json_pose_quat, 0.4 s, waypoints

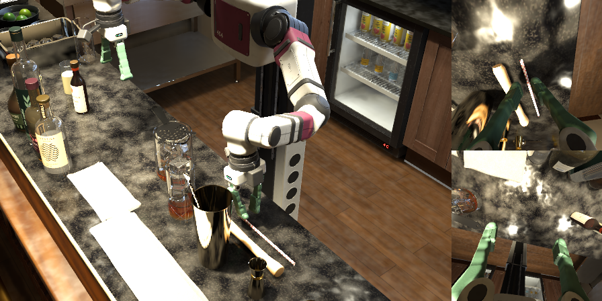R 519 54 238, 0 0 -100, 0 -100 0, 100. L 441 516 46, 1 17 -99, -100 -3 -1, 17. Camera 1030 1240 904, -47 -65 -59, -81 59 0
{"right": {"position": [0.519, 0.054, 0.238], "rotation": [0.000, -1.000, 0.000, 0.000], "gripper": 0.100}, "left": {"position": [0.441, 0.516, 0.046], "rotation": [0.063, -0.715, 0.694, 0.056], "gripper": 0.017}}

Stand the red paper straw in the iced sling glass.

{"right": {"position": [0.518, 0.054, 0.238]}, "left": {"position": [0.440, 0.517, 0.008], "rotation": [0.061, -0.713, 0.695, 0.063]}}
